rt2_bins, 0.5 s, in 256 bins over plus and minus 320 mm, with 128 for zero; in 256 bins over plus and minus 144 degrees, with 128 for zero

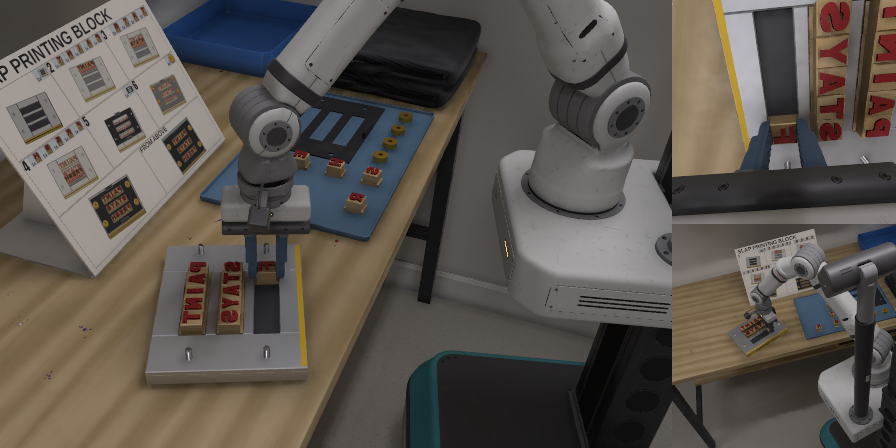R 521 256 39, 0 0 -100, 99 16 0, 25. Camera 397 988 655, 4 -81 -59, -100 -8 5

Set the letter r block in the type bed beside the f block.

0 128 128 130 128 128 128 161
